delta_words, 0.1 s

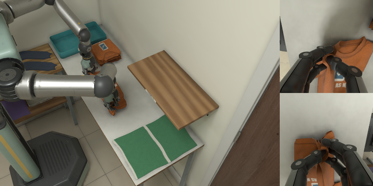R -154 1315 952, 1 100 1, -85 1 -53, 2, tips 0 -9 145, 23 -1 144, 0 11 147, -23 -2 146. L -311 1316 1210, 0 100 0, 85 0 53, 3, tips 0 9 144, 23 6 144, 0 -12 147, -23 -3 146. Base. Camera 2130, 1 78 62, 100 -1 0

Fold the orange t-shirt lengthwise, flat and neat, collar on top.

R up 21 near 1 tipaway 0 close 2t500512495i500499500m500491497r500495498 L up 21 away 1 ccw 1 close 3t500490495i500501499m500508497r500505498 B500500500
